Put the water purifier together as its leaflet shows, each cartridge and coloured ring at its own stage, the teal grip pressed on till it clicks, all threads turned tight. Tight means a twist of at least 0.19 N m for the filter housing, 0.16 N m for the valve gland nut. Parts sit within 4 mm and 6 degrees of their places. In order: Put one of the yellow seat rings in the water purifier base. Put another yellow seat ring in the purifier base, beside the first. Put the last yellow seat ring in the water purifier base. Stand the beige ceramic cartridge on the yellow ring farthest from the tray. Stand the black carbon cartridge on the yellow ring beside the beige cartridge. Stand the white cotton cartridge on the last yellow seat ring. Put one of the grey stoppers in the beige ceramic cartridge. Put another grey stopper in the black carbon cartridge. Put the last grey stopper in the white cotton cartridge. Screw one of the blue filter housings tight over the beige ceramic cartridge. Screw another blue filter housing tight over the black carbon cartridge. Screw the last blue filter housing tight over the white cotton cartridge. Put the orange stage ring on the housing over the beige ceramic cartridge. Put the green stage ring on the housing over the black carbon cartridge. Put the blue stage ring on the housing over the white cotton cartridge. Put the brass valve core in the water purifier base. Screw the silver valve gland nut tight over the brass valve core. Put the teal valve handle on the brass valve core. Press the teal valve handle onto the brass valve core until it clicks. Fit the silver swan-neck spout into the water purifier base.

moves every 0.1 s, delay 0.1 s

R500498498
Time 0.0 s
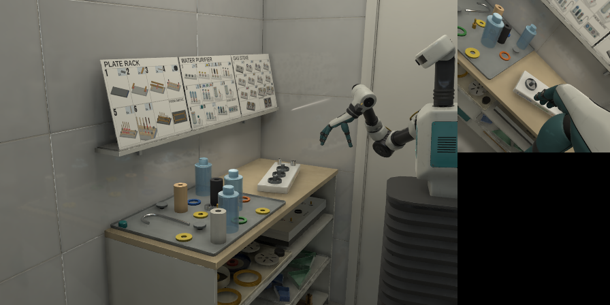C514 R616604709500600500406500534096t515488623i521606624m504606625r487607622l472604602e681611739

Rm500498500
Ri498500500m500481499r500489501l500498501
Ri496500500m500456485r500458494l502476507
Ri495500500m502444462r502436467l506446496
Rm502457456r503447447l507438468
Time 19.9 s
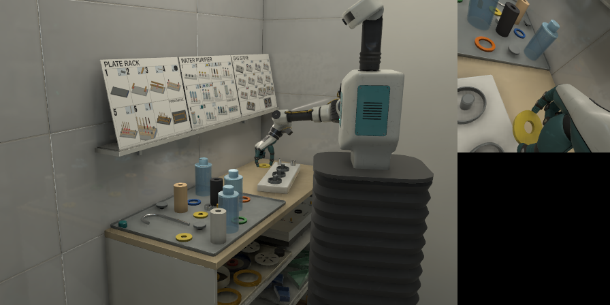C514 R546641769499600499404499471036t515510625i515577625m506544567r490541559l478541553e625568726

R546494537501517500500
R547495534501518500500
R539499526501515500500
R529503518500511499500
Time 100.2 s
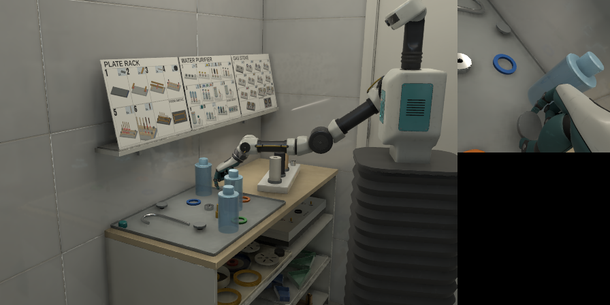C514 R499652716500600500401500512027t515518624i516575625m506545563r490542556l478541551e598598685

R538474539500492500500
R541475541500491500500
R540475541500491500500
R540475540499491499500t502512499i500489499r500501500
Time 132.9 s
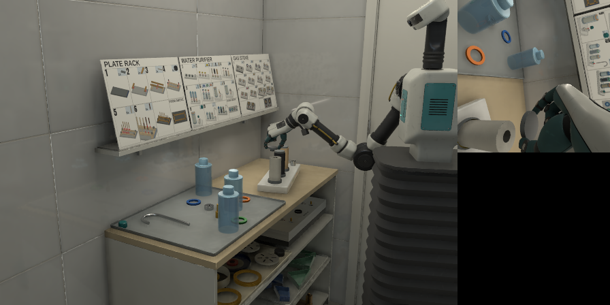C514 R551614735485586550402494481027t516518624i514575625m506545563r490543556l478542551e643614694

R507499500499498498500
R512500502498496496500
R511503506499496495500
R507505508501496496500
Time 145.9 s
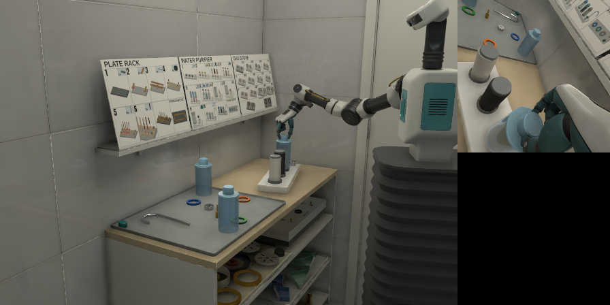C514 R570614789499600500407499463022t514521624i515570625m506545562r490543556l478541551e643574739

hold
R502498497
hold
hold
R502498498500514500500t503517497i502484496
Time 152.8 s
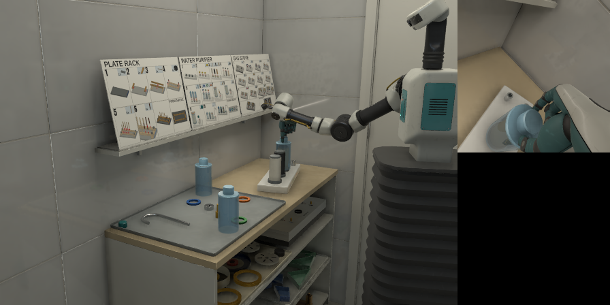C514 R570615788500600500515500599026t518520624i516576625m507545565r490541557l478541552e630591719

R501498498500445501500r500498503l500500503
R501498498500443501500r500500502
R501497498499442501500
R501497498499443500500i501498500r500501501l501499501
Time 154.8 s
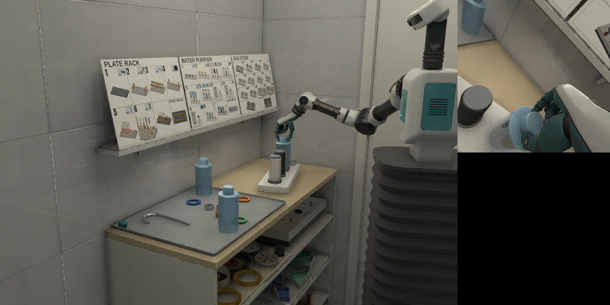C514 R570615788500600500408500539019t515525624i516573625m507544564r490541557l478541552e658587738

R501499499500554500500t502514496m500501499r499501499l500501499
R502499499501556500500
R502499499500558499500
R503499499500558499500r500502499
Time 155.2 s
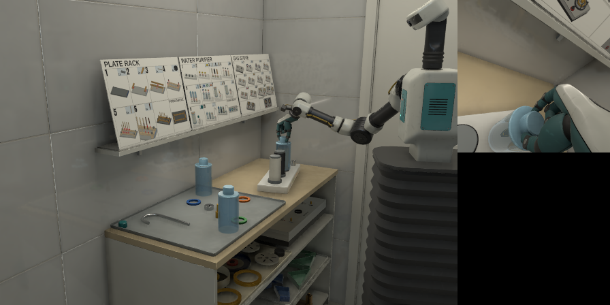C514 R570616788499600499460500592019t517525624i516574625m507545563r490542556l478542551e646595727

R503499499500557499500
R504498498500553498500
R504498498500549498500t498514497
R504498497500544498500
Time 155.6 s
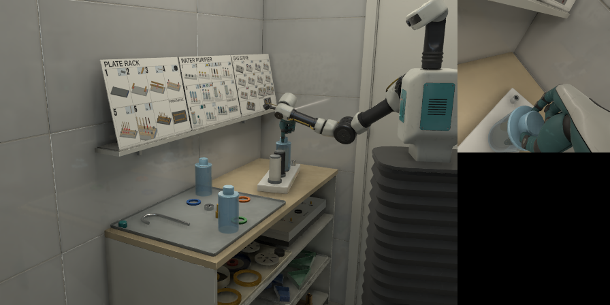C514 R570616789499600500532501595019t518525624i516573625m507545563r490543556l478542551e625588718

R504498497500536499500
R504499497500530499500t497513497i501485497
R504498497499521499500t498506499i500493499
R504498496t500500499i500501500
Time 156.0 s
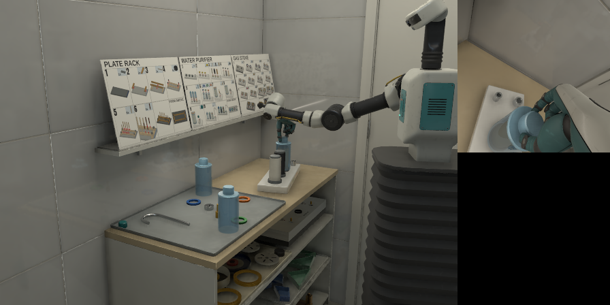C514 R569616789499600500568500573020t518524624i516573625m507545563r490543556l478542551e614573716

R504499496499496500500t500498500i500503500
R504499496500483500500
R503499497500475500500
R502498498500467500500
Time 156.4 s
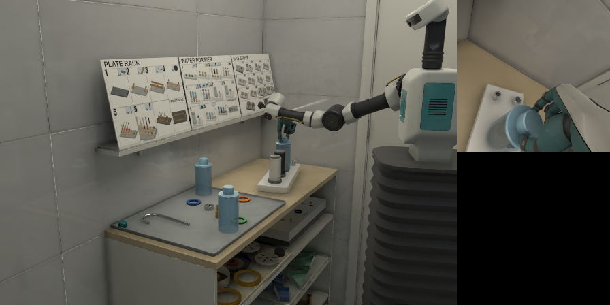C514 R570616788500600500555500583024t519522624i516576625m507545563r490543556l478542551e619581716

R501498499500460500500
R501499499500453500500
R501499499500448500500
R501498498500445500500i500499500
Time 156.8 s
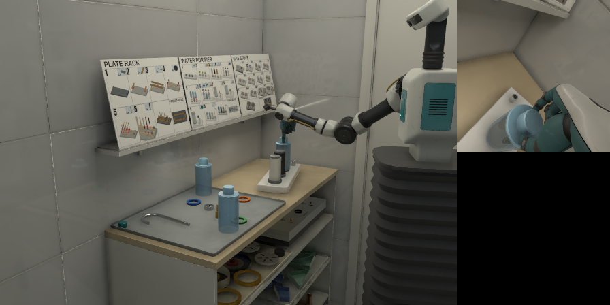C514 R571616788500600500496500600024t518522624i516577625m507545563r490543556l478542551e635594721

R501497498500444501500
R500497498499442501500
R500498498499443501500i500498500
R500498498499444501500i500497500
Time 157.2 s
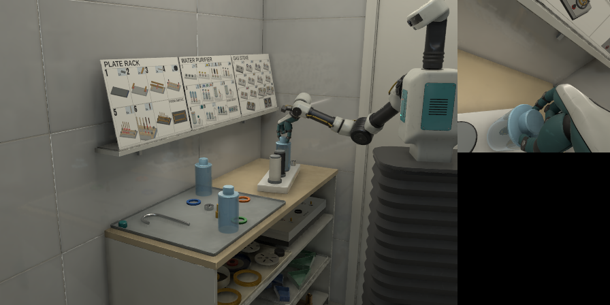C514 R571616788501600500427501568024t518522624i516577625m507545563r490543556l478542551e655592733

R501497499499449501500
R501497499499453501500t497502500i500499500m500499511r500497510l501497509
R501497499499458501500t497503500i500496500
R501497500499462501500t498509499i501490499m500499507r500498506l501499505
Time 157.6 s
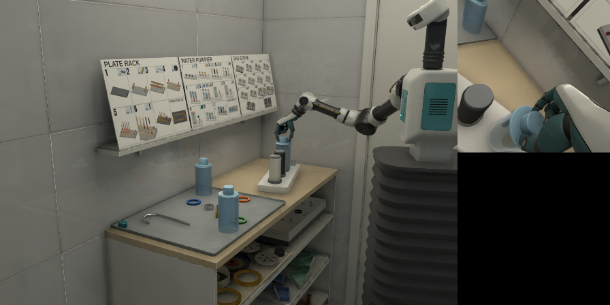C514 R571616788501600500400501509022t516523624i515576625m507543571r490540563l479539557e657583740

R501497500499475501500t500515497i501484497m500500497r500501498l500501498
R500498499500489501500t500516496i502484496m500500497r500500497l501500497
R501498498t500518495i502483496m500500497r500500497l501500498
Rm500500497r500500497l501501498
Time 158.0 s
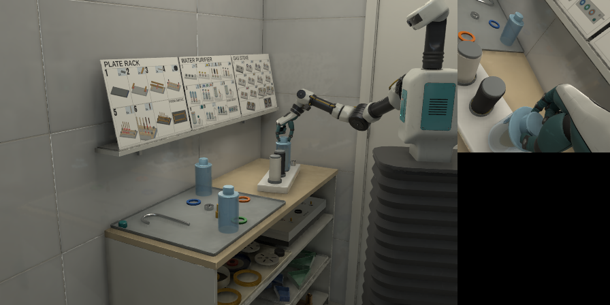C514 R570616788500600500401500487019t517525624i515573625m507544569r490541561l479539556e652580740

Rl500501498
R501498499500506500500m500500497r500501497l500500498
R500498498500520500500t499517496m500500497r500501497l500500498
R500498498500533500500
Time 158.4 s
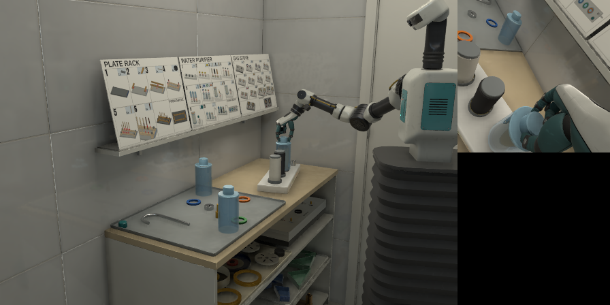C514 R570616788500600500400500498018t516525624i516573625m507544566r490541558l479540553e654582740

R501498499500541500500
R501498499500544500500t502517495m500501498r500501499l500501499
R501498499500549500500
R501499500500554500500
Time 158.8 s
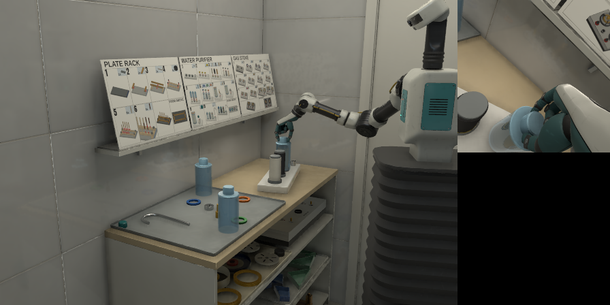C514 R570616788500600499416500554018t515526624i516574625m507544563r490542556l478541552e658590736

R502498500500557500500
R502498500501558499500
R503498500501557499500t502515496r499501499l500501499
R503498499500557498500
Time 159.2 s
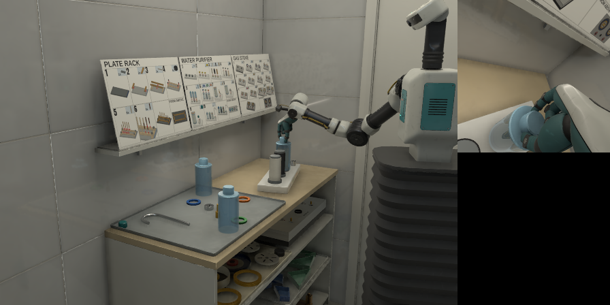C514 R570616788499600499478500598018t517526624i517574625m507545563r490543556l478541551e641595724

R504498499500554498500
R504498498500549498500
R504498498501543499500t498516496
R504498498500536499500
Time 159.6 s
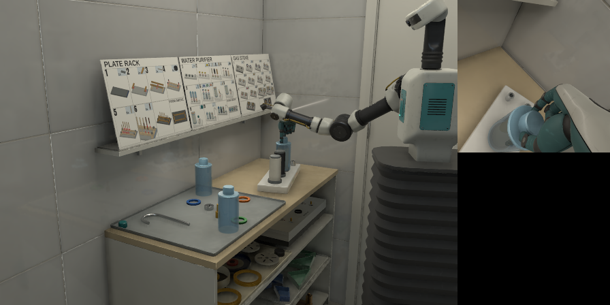C514 R569616789499600500545501589019t519526624i517573625m507545563r490543556l478542551e622585717

R504498497500531499500t497515497i500484497
R505498497499521499500t499507499i500493499
Rt500500499i500501500
R505499496499496500500t500498500i500503500
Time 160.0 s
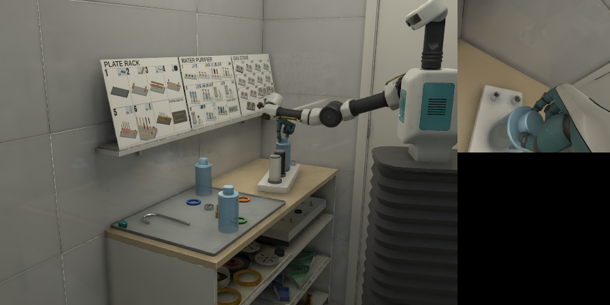C514 R570616789500600500569500572020t520524625i517574626m507545563r490543556l478542551e613572716

R504499496500484500500i500503500
R503499498500475500500t499499500
R502499499500466500500
R501499500500460500500i500497500
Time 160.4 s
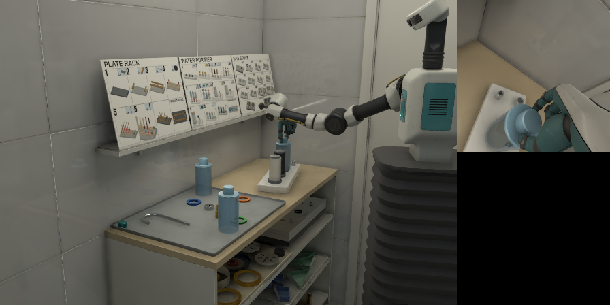C514 R570616788500600500545500590023t520522624i516577626m507545563r490543556l478542551e622585716

R501499499500454500500i500497500
R501498499500448500500
R501498498500444501500
R501497498500443501500
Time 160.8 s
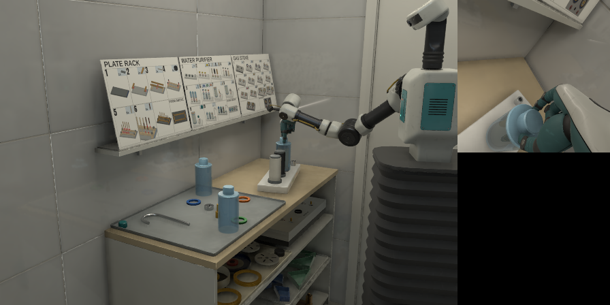C514 R571617789501600500478500597023t520522624i516576626m507545563r490543556l478542551e641595723

R500497498500443501500i501497500
R500497498499443501500i501496499
R500498497499445501500
R501497498499449501500i501495499
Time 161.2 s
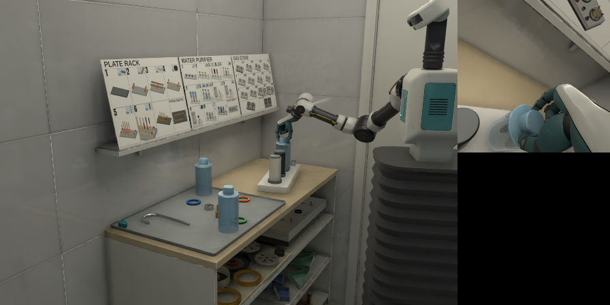C514 R570616788501600500416500554023t520522624i517576625m507545563r490543556l478542551e658590736

R501498499499453501500t496501500i499499500m500499511r501497510l501497509
R501497500499457501500t496503500i499496500
R501498500499462501500t497509498i499491499m500500507r500498506l501498505
R501497499500475501500t500515496i501485497m500501498r500501498l500501498
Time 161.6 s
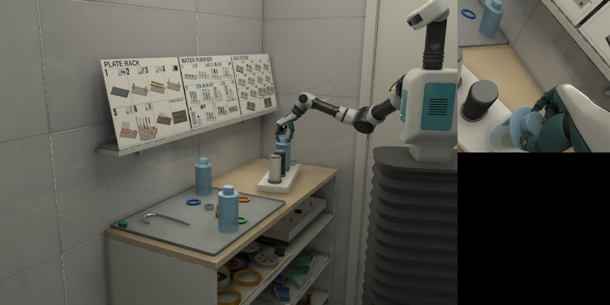C514 R570616788500600500400500496020t517524624i515574625m507543573r490540564l479539559e654582740

Rt499515496i501485497m500500497r500500497l501500497
R501498498500498500500t499517496i502484497m500500497r500500497l501501498
Rm500500497r500500497l501501498
Rl500500498
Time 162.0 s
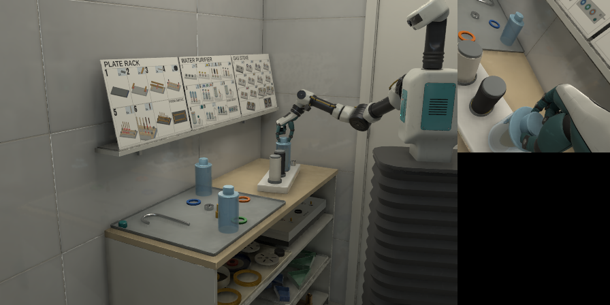C514 R571616788500600500401500487019t517525624i515573625m507544568r490541560l479540555e652580740

R501498499500507500500i502484496m500500497r500501497l500500498
R501498499500520500500m500500497r500501497l500500498
R501498499500532500500
R501498499500541500500t501517496m500501497r499501498l500501498
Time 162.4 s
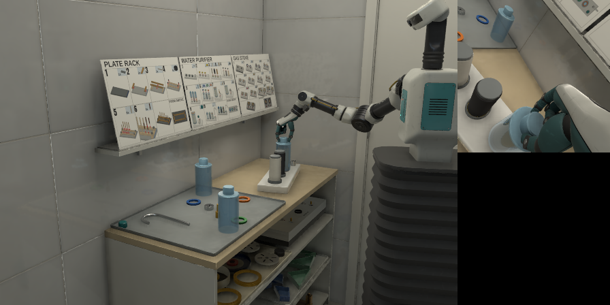C514 R570616788500600499401500510019t515525624i516573625m507544565r490542557l479541552e657584740

R501498499500545500500
R501498499501550500500
R501499500500554499500
R502498500500557499500
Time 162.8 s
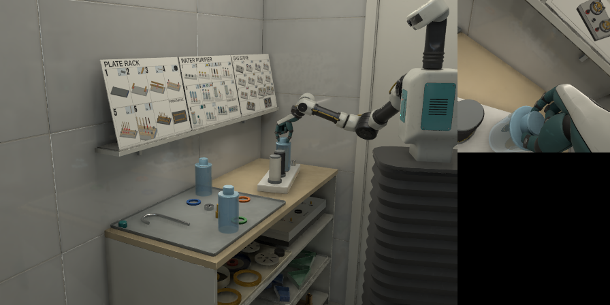C514 R570617788499600499428500570019t516526624i516574625m507545563r490542556l478541551e655592733

R502498500500557499500
R503499499501557499500
R504499499501557499500
R504498499500553498500
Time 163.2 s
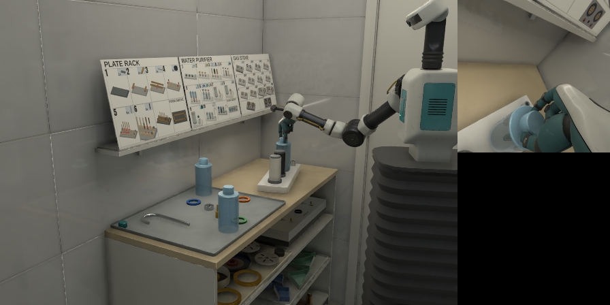C514 R569617788498600499498501600019t517526624i517574625m507545563r490542556l478541551e635594721

R504498498500549498500
R505498498500543498500
R505498497500537499500
R505499497500530499500t498514496i500485497r500501500
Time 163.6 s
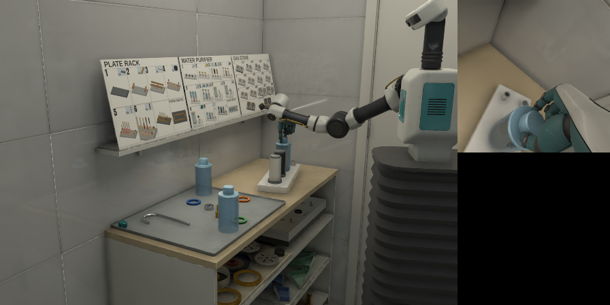C514 R569617789499600500555501583019t518526624i517574625m507545563r490542556l478541551e619581716

R505499497500521499500t499506499i500493499
Rt499500500i500501500r500499500
R505498496499496499500t499498500i500503500r500499500
R504499497499484500500t498498500i500503500
